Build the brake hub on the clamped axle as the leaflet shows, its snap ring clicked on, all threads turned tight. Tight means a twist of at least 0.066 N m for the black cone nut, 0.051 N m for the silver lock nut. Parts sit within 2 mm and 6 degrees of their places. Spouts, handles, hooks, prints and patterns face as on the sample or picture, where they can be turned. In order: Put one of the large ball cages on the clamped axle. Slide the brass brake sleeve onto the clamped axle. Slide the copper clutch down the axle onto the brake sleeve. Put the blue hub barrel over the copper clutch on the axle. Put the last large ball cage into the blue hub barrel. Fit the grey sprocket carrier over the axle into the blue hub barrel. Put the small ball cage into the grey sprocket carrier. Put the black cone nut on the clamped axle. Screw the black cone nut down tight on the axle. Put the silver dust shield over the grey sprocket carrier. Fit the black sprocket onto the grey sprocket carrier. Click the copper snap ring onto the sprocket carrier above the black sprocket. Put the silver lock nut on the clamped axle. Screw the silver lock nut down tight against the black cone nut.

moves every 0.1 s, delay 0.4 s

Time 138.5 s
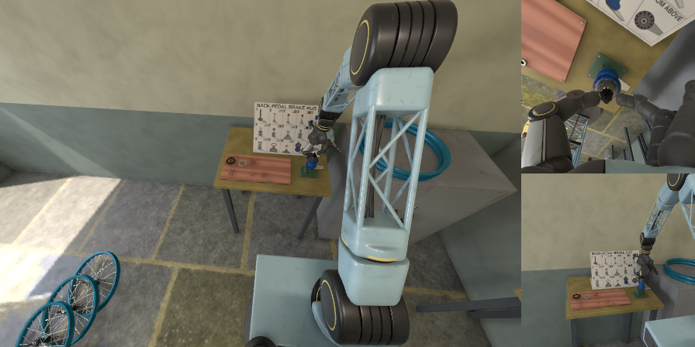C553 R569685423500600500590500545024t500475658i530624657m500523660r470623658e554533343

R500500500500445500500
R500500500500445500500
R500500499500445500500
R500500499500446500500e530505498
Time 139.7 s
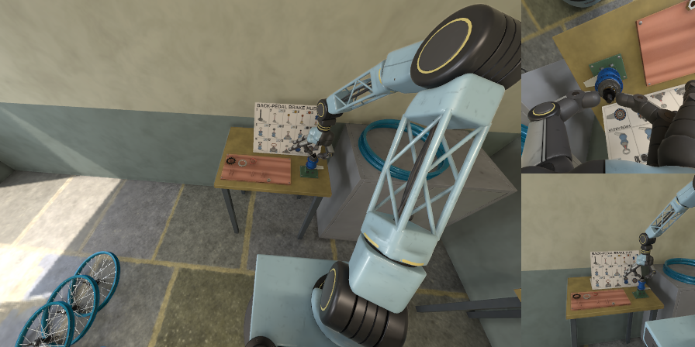C553 R569685423500600500407500538024t500475658i530624657m500523660r470623658e585536340

R500501500500486500500
hold
hold
Rt500503500m500497500
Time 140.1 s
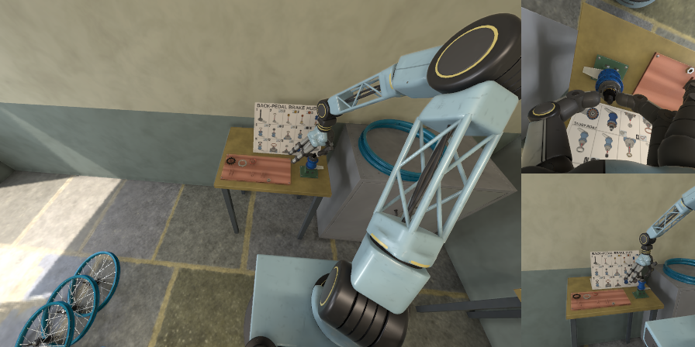C553 R569685423500600500403500476024t500475658i530624657m500523660r470623658e594539339

Rt500505500m500495500
R500499500m500495500
Rt500504500m500499500
Rt500503500
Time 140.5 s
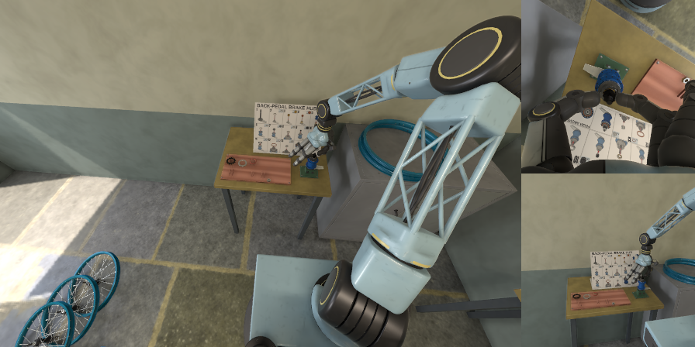C553 R569685423500600500405500469024t500475658i530624657m500523660r470623658e596539339

Rt500503500
Rt500503500
Rt500504500
hold
Rt500504500
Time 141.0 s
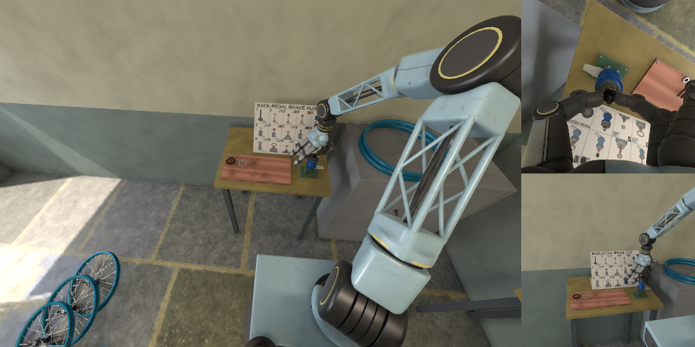C553 R569685423500600500405500469015t500482658i530624657m500520661r470623658e596539339

Rt500500499i500500501m500496498r500501499
Rt500501498i500496504m500493497r500499501
Ri500494505r500498502
Ri500493506r500497502
Ri500495504m500496498r500497502
Ri500495504
Rr500495504
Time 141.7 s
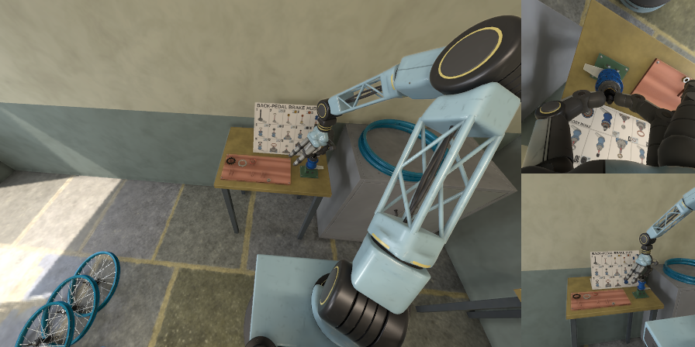C553 R569685423500600500405500469012t500484658i530623658m500519660r470622659e596539339

R501500500500501500500
R501500500500511500500
R500500500500523500500t500502499m500496499
R500500500500537500500i500499501m500495499r500498501
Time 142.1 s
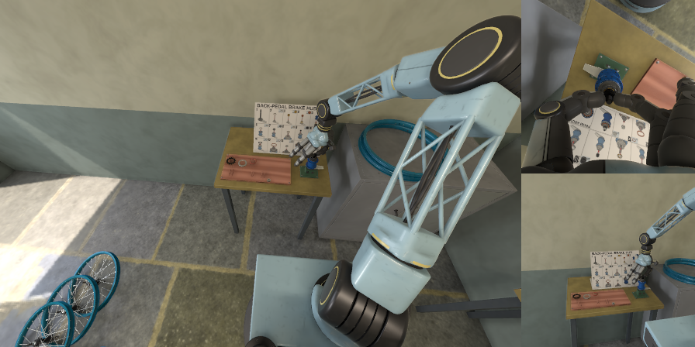C553 R569685423500600500405500469012t500483658i530616664m500519660r470619662e596539339

R500500501500546500500t500503499i500498501m500494498r500498501
R500501501500552501500t500503498i500497502m500493497r500497502
R500501501500553501500t500504498r500496503
R501501501500553500500i500495503m500492497r500495503
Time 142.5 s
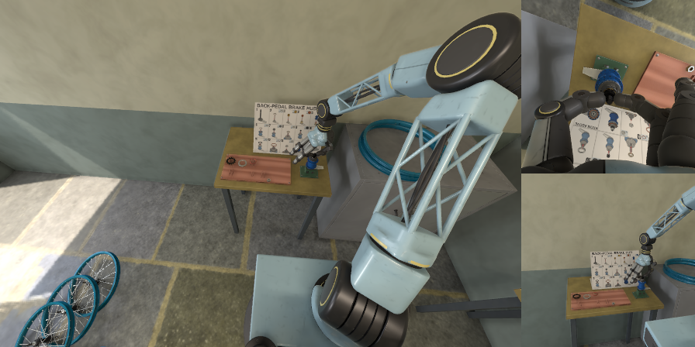C553 R569685423500600500401500489012t500484657i530615665m500519660r470614665e594538339

R501501501499553500500t500505497m500491496r500495503
R501501502500554500500t500506497i500495503r500496502e478497503
R501501502500555500500i500495503m500490496r500496502
R501501502500556500500t500507496i500494503r500495503
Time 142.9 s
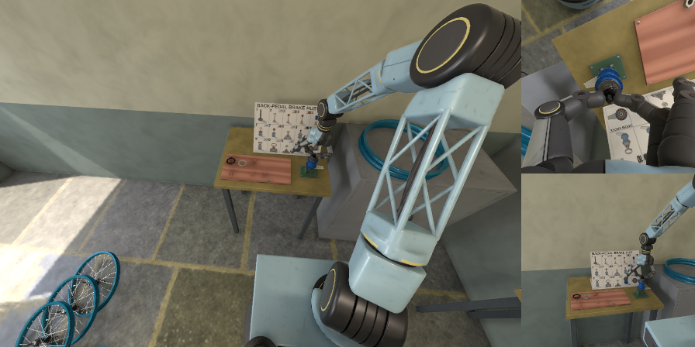C553 R569685423499600500418499557012t500484657i530612667m500519660r470611668e584535340

R501501502500556500500i500494503m500489495r500495503
R501501502500556500500t500509495i500495503m500489495r500495503
R501501501500556500500i500495503r500495502
R502502502500556500500i500495502m500488494r500495502
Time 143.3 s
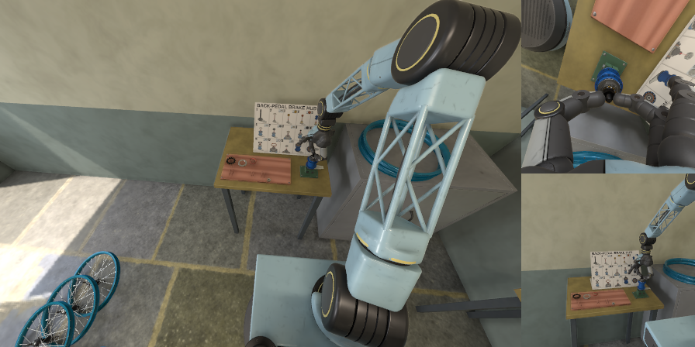C553 R569685423500600500478500598011t500483658i530606671m500518660r470605671e575533341

R502502502500555500500
R502502502500555500500i500497501r500497501
R502502501500556500500
R502502501500556500500
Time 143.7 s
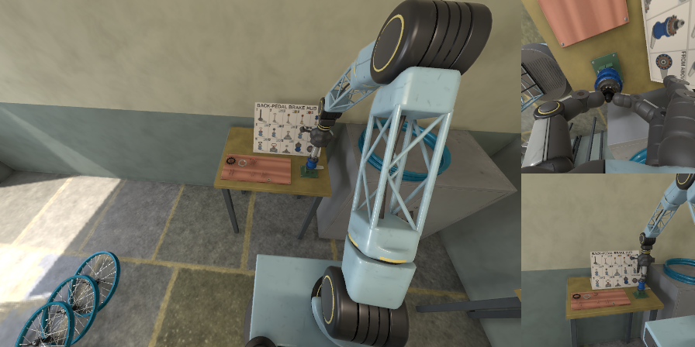C553 R569685423500600500561500579011t500482658i530598675m500517660r470598675e562532342

R502502501499556500500
R502502501499556500500
R502502501499555499500
R503502501500554499500
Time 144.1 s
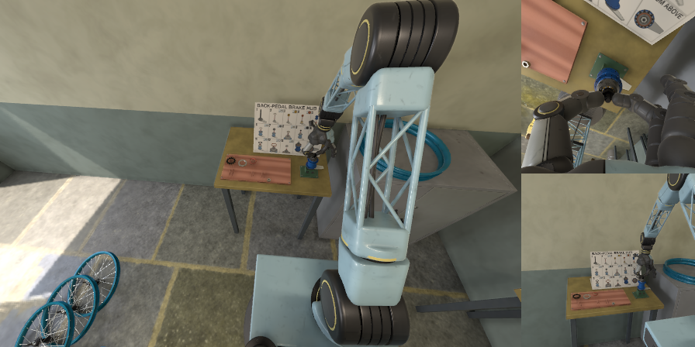C553 R569685423500600500597500524011t500482658i530596675m500517660r470595675e555532343

R503502500500550500500
R503502500500545500500
R503502500499537500500
R503502500499531499500t500510494i500499501m500490495r500499501
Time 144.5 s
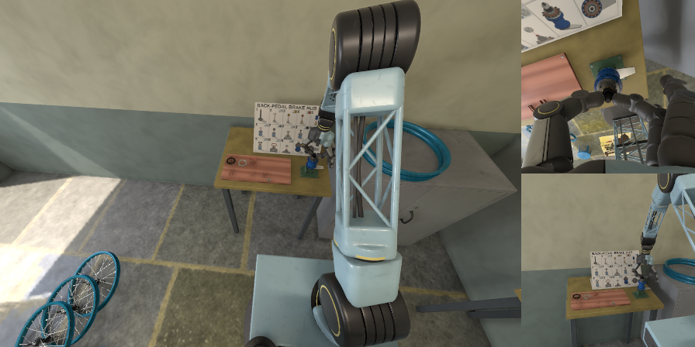C553 R569685423500600500586500450011t500482658i530595676m500517660r470595675e544534345

R503502500499525500500
R503502500500521500500
R503502499500518500500
R503502499500516500500
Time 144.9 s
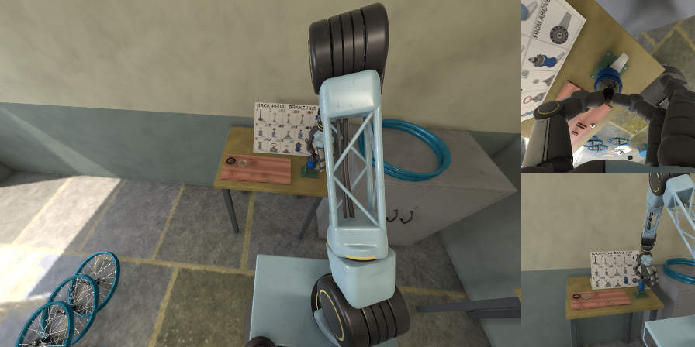C553 R570684423500600500544500410011t500482658i530595676m500517660r470595675e536536345

R503502499499515500500
R503502499499515500500
R502502499499515500500
R502502499500514500500
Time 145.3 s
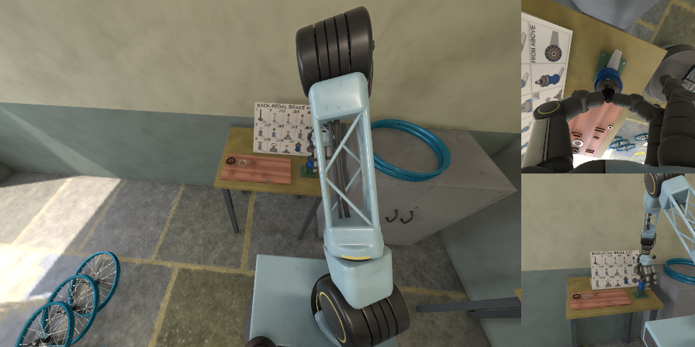C553 R570684423500600501514501401011t500482658i530595676m500517660r470594676e530538346

R500500500500499500500
hold
hold
Rt500510494m500487495
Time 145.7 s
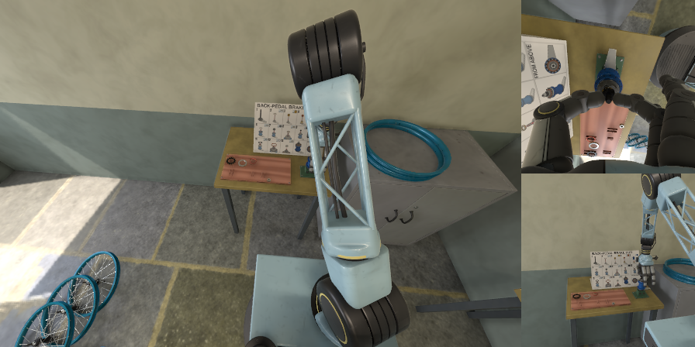C553 R570684423500600500496500400012t500482658i530595676m500518660r470594676e528539347

hold
hold
R501501499500502500500
R501501499500505500500
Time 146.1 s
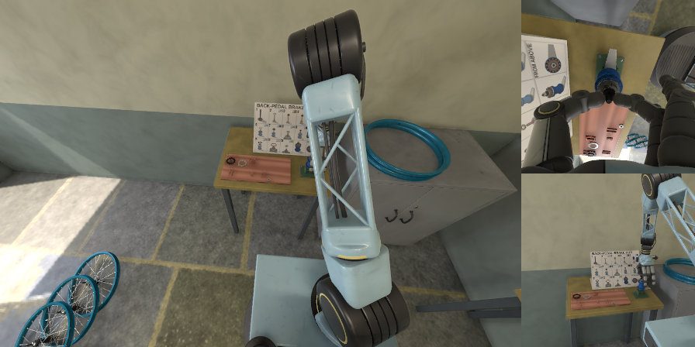C553 R569684423500600500500500400012t500483658i530595676m500518660r470594676e528539346

R501501499500505500500
hold
hold
R500500500500500500500
hold
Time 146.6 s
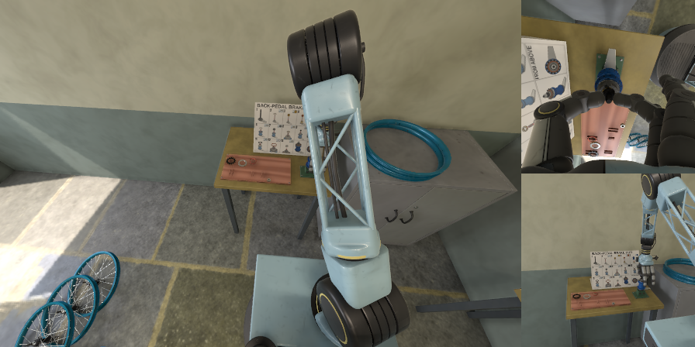C553 R570684423500600500496500400012t500483658i530595676m500518661r470594676e528539347

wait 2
Rt500508495m500490496
Rt500503499m500496499
Rt500499500m500501500
hold
Rt500498500
Rm500502500
Rt500494500i500515492m500504500r500514493
Ri500520489m500503500r500520489
Ri500523485m500501499r500522486
Ri500515489r500516489
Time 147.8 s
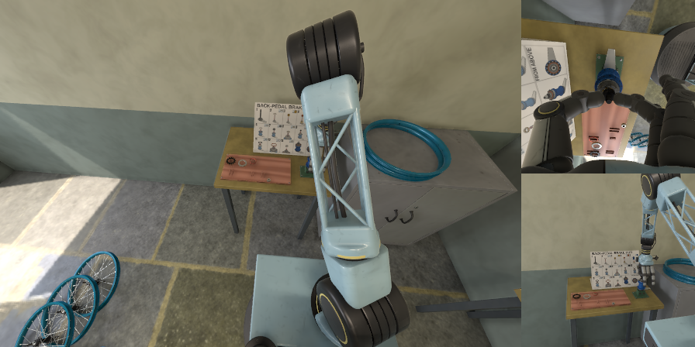C553 R570684423500600500495500400014t500482658i530595676m500519661r470594676e528539347

Ri500511491r500512491
Rr500507494
Ri500504497
Rr500502498
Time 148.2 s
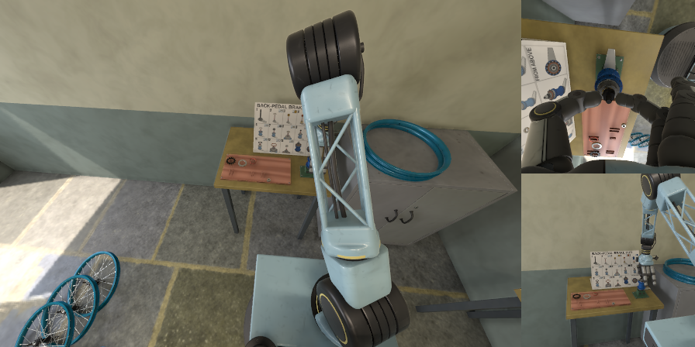C553 R570684423500600500495500400022t500477658i530613666m500522661r470612667e528539347

hold
hold
R501494499
R500488499t500499499m500502500
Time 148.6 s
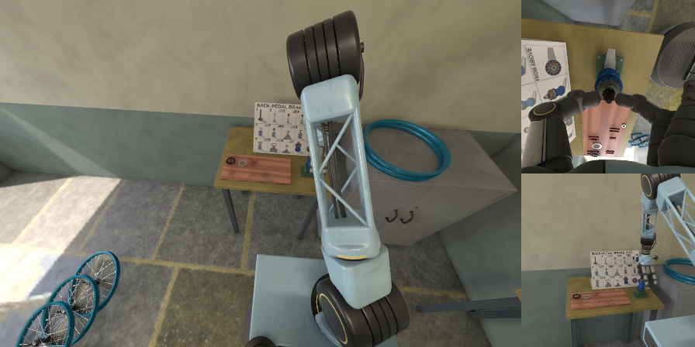C553 R570684423500600500495500400022t500476658i530624658m500521660r470623658e528539347

R498485499t500495499m500506500
R493488500500499500500t500492500m500509500
R481497503500497499500t500489501m500511500
R468505505500494498500t500490502m500510502
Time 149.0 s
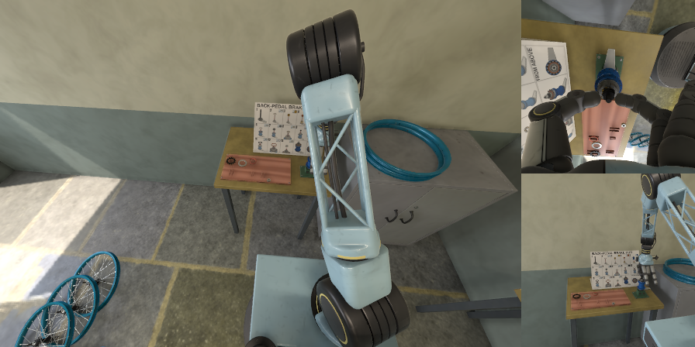C553 R570683423500600500495500400022t500476658i530624657m500521660r470625657e528539346

R454512506500491498500m500506502
R447514507500490498500
R443515508500489497500
R442514508500489497500
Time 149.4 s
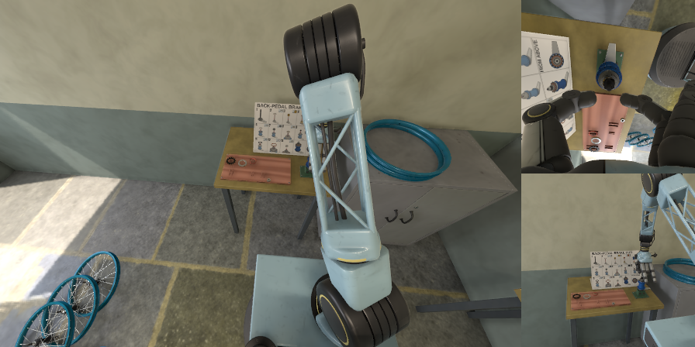C553 R565680424500600500498500400040t500468658i530624657m500531660r470625657e526537344

R442514508501489498500
R443514508501490498500
R443514508501489498500
R442516507501489498500
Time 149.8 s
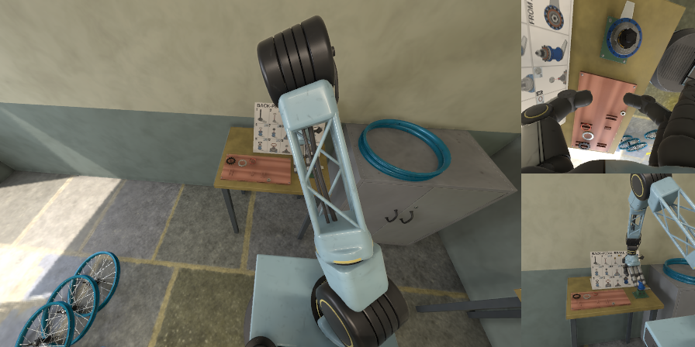C553 R544685427504600500512500401049t500463659i530624657m500535662r470625657e515540343

R443515508501489498500
R444515507501490498500
R443514508501489498500
R443515507502489498500
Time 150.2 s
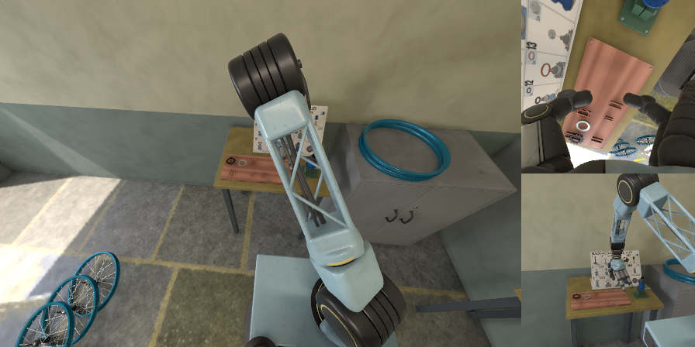C553 R521691430507600502527500404050t500462659i530624657m500535662r470625657e503546342

R443514508502489498500
R445514507502490499500
R452515507501491499500
R463516505501493499500
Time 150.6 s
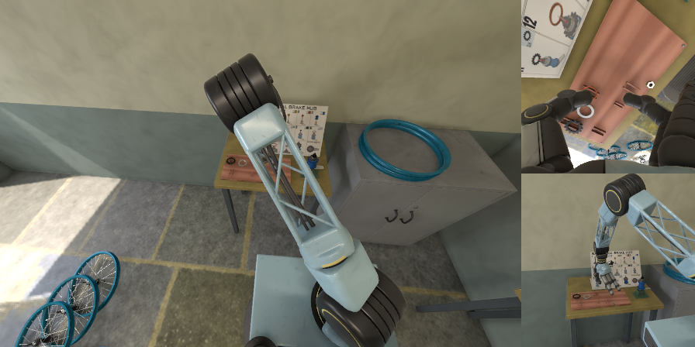C553 R498697433510599504541499409050t500462659i530624657m500535662r470625657e491553341

R477515504501495500500
R489512502
R499507501
hold
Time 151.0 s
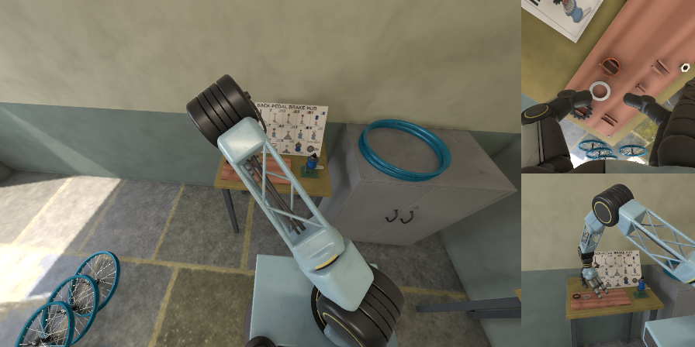C553 R478703436512599507553499415050t500462659i530624657m500535662r470625657e480562340

hold
hold
hold
hold
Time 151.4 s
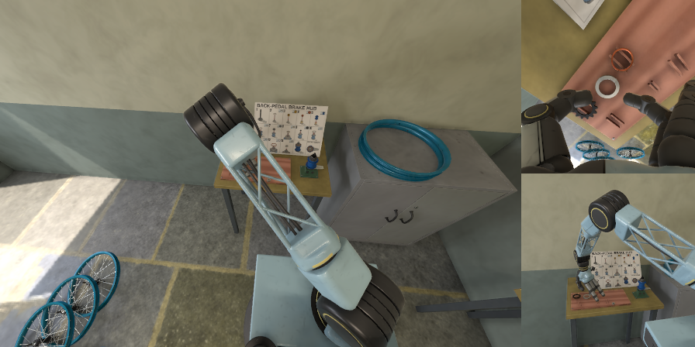C553 R473707437512599508556500417050t500462659i530624657m500535662r470625657e477567341

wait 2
R501505501499500501500
R501512501498500503500
R503519502497500504500
R503520502498500504500
R502516501
R501511501
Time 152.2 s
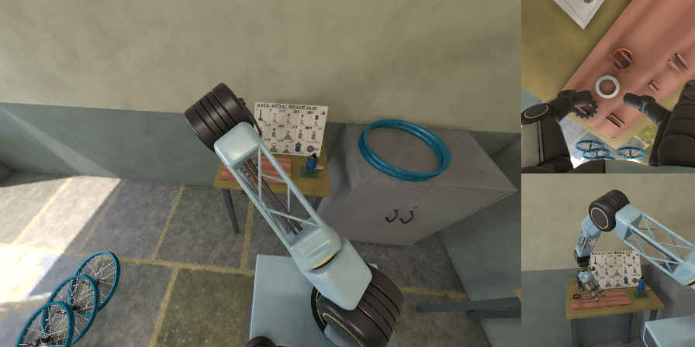C553 R473708437510599507556500417050t500462659i530624657m500535662r470625657e479568343

R500505500
hold
hold
Rt500502498m500499498
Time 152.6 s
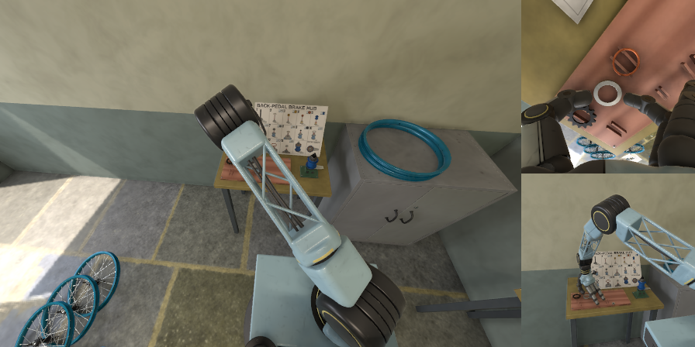C553 R474715437506600504556500417050t500462659i530624657m500535662r470625657e481571347

Rt500505498m500496498
Rm500496499
Rm500496500
Rt500502500m500495500
Rt500503500m500499499
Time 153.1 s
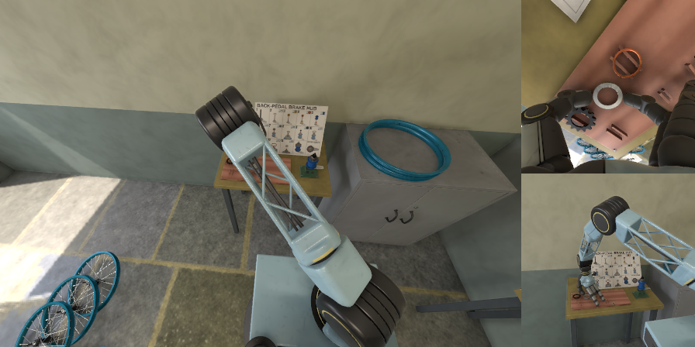C553 R474717438506600505556500417049t500463659i530624657m500535661r470625657e481572347

Rt500505499i500498501m500496498r500497503
Rt500506499i500494505m500495498r500493506
Ri500493506r500493506
Ri500492506r500492506
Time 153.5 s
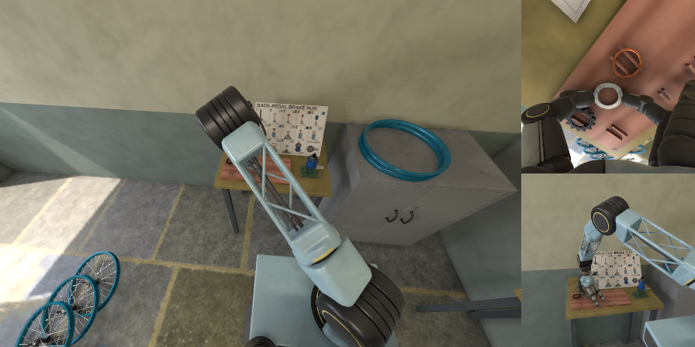C553 R474717438506600505556500417042t500466658i530624657m500531660r470625657e481572347

Ri500492506r500492506
Rt500504498i500492506r500492506
Ri500492505r500492506
hold
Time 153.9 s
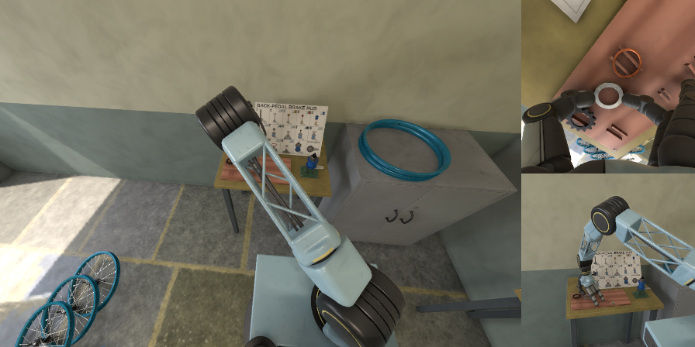C553 R474716438506600505556500417042t500467658i530620661m500532660r470619661e481572347

R500497501i500495503r500492505
R500491501i500493504r500492505
R503481500501499501500r500492505
R508470499i500495502r500492504
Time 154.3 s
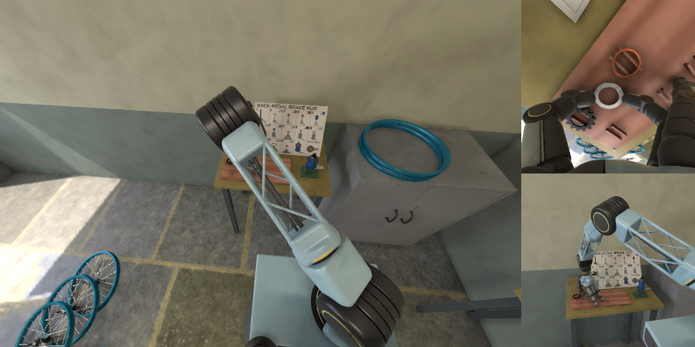C553 R474716438507600504556500417042t500468658i530611668m500532661r470616665e481572347

R519462497500497500500i500496502r500494504
R531459496500494500500i500498501r500494503
R543463493500492500500
R550467493500491500500e534464495
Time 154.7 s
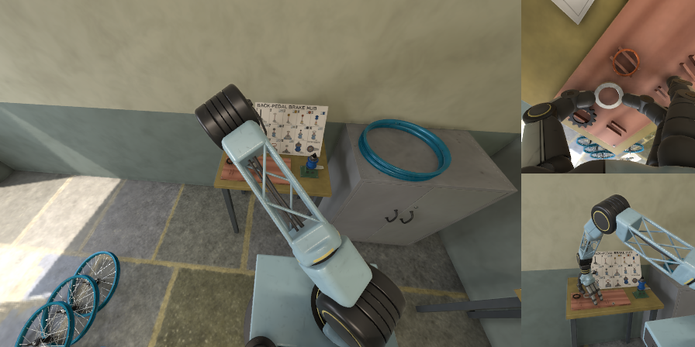C553 R474713437506600504556500417042t500468658i530603672m500532661r470608670e481569346

R553472492499491500500e536467496
R553475492499490500500e535470495
R554476491500491499500e534473494
R554476492500491499500e534474493
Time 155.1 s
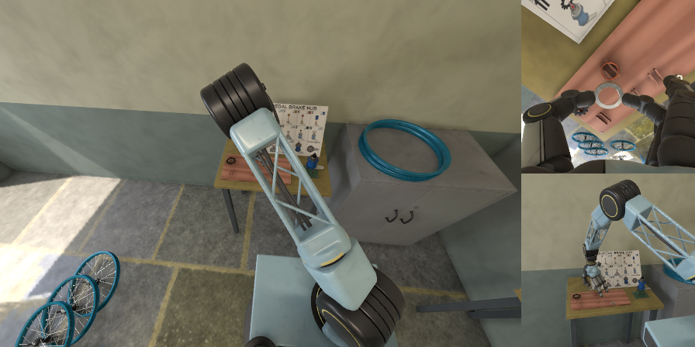C553 R485698436506600505562501421042t500468658i530600674m500532661r470600674e489556342

R554475493500491499500
R554476492499490500500
R553476491499490500500
R554476492500490500500
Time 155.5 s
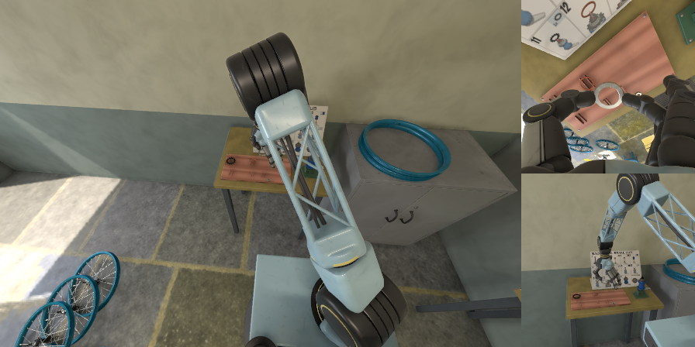C553 R506687432505600506572501430042t500468658i530600674m500532661r470599674e504543340

R554475492500491499500
R554476492500491499500
R554477492500490499500
R556480492500490500500
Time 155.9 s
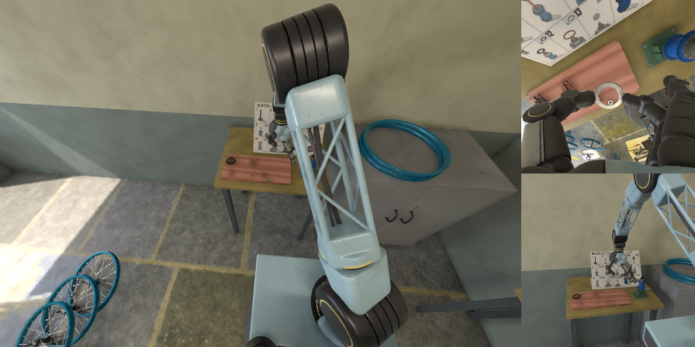C553 R528678429504600506581500441042t500468658i530600674m500532661r470599674e518534337

R553488492500491500500
R546501493499492500500
R533515495499494499500
R519527498
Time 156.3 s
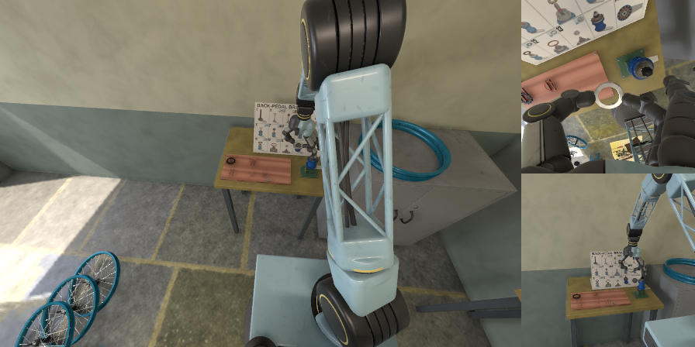C553 R549668426504600507588500453042t500468658i530600674m500532661r470599674e531526332

R509529499500499500500
R503523499
R500513499
hold
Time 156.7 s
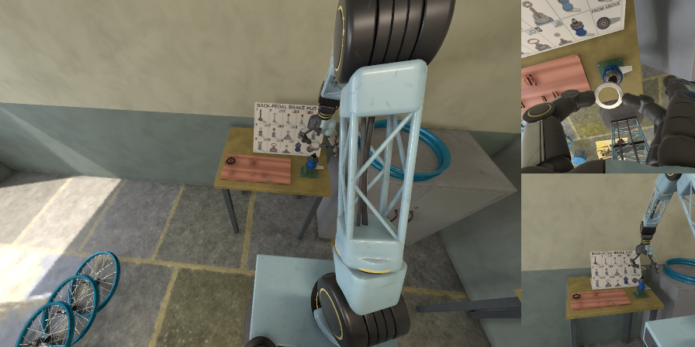C553 R567668423503600507593500463042t500468658i530600674m500532661r470599674e541525332

hold
hold
R501500500
hold
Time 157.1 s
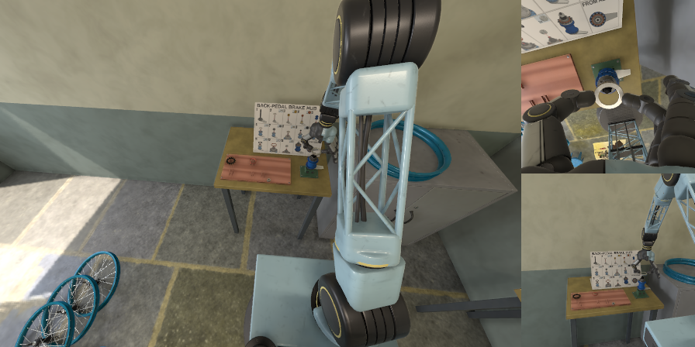C553 R570677423502600507593500464042t500468658i530600674m500532661r470599674e542528337

hold
hold
R500499500
hold
hold
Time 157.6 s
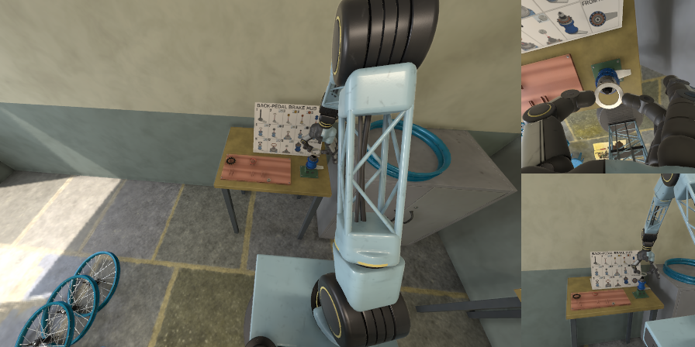C553 R570677423502600507593500464042t500468658i530600674m500532661r470599674e542529338

hold
R499505501
R498510501
R498517501
R499520500
R500519500
R500515500
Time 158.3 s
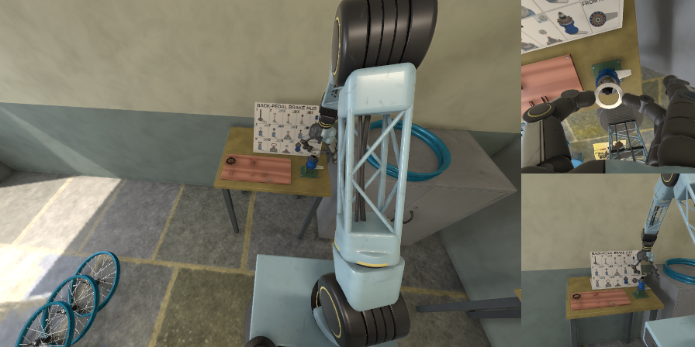C553 R569678423502600507593500464042t500468658i530600674m500532661r470599674e542529338

R499510500
R499509499
R500509500
R500507500
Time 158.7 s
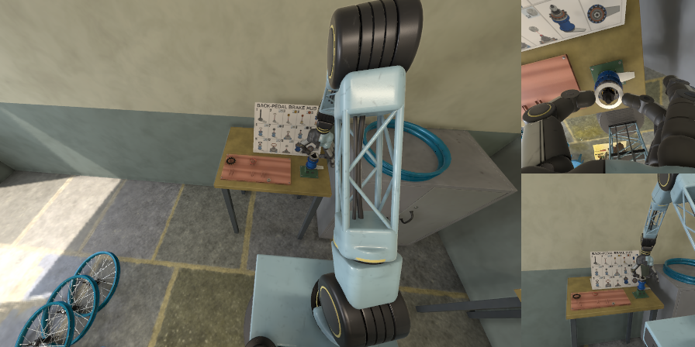C553 R569686423502600507593500464042t500468658i530600674m500532661r470599674e542533343

R501504500
hold
hold
hold
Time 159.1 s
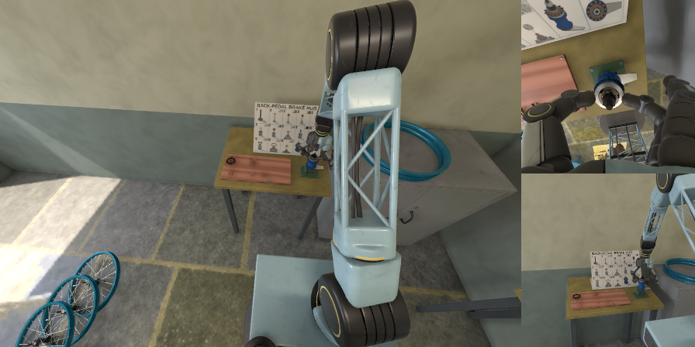C553 R569689423503600507593500464042t500468658i530600674m500532661r470599674e543534344

Rt500502499m500497499
Rt500501500m500499500
Rt500499500m500501500
hold
Rt500498500m500502500
Rt500498500m500502500
Rt500497500i500503498m500502501r500503498
Ri500513492m500501500r500514492
Ri500516490r500519488
Ri500515490m500500499r500518488
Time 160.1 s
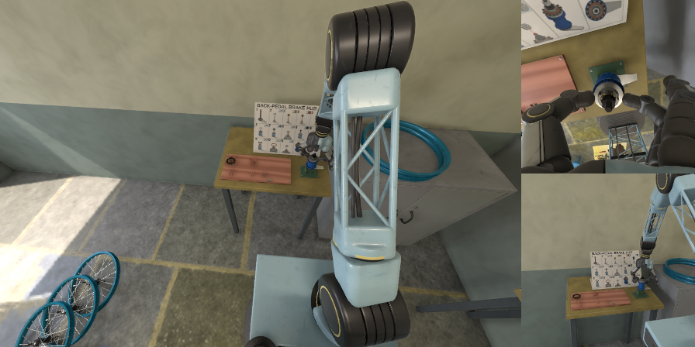C553 R569690423503600507593500464045t500466658i530600674m500534661r470599674e543535345

Ri500512492r500512491
Ri500509493r500507494
Ri500506495
R500499500r500502498
R500493500
